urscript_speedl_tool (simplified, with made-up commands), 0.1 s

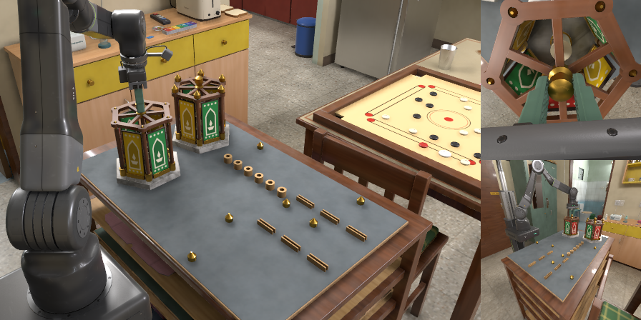R -276 601 1182, 0 100 0, 24 0 -97, 25. Base. Camera 830, 0 55 83, 100 0 0

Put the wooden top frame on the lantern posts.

speedl(in_tool([0.001, -0.001, 0.028, 0.00, 0.00, 0.00]), a=5)
rq_move(255)
set_base([0.000, 0.000, 0.00])
